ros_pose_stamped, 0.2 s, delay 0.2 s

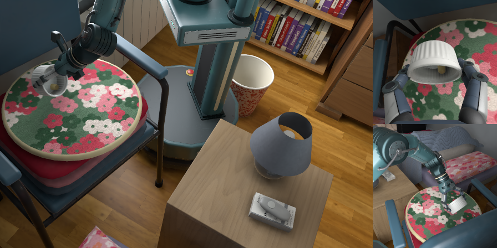R 546 270 749, 57 -29 -77, -72 -63 -30, 79, tips 0 -49 123, 10 44 123, -10 46 123. Camera 474 1007 1468, -28 -56 -78, -95 28 14
pose: {position: {x: 0.5463, y: 0.2704, z: 0.7485}, orientation: {x: -0.836, y: 0.429, z: -0.342, w: 0.002}}
gripper: {position: 0.0790}
thumb: {thumb_x: 0.0000, thumb_y: -0.0486, thumb_z: 0.1225}
index: {index_x: 0.0097, index_y: 0.0440, index_z: 0.1235}
middle: {middle_x: -0.0097, middle_y: 0.0456, middle_z: 0.1232}

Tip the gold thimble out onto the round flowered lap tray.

pose: {position: {x: 0.5498, y: 0.2684, z: 0.7467}, orientation: {x: -0.838, y: 0.386, z: -0.386, w: -0.019}}
gripper: {position: 0.0641}
thumb: {thumb_x: 0.0000, thumb_y: -0.0114, thumb_z: 0.1179}
index: {index_x: 0.0097, index_y: 0.0130, index_z: 0.1195}
middle: {middle_x: -0.0097, middle_y: 0.0135, middle_z: 0.1193}
